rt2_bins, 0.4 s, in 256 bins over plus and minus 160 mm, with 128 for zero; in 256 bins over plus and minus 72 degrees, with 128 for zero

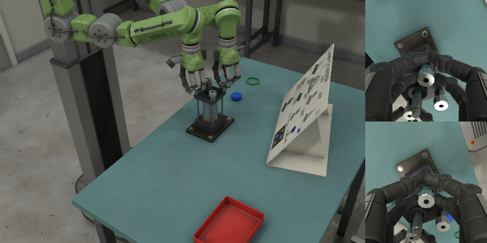R 529 -52 186, 0 0 -100, -90 45 0, 0, tips 18 -8 142, 18 3 141, -18 18 146, -18 -18 146. L 608 43 186, 1 0 -100, 90 -45 1, 0, tips 19 8 142, 18 -3 140, -18 -18 146, -18 19 145. Base. Camera 1219 -993 935, -49 62 -61, 81 59 -5

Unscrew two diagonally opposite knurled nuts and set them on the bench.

0 133 127 127 128 129 171 207 128 108 135 128 153 138 128 155 139 128 103 139 122 130 128 129 128 170 203 128 146 134 128 103 137 128 102 138 128 153 138 128 128 128
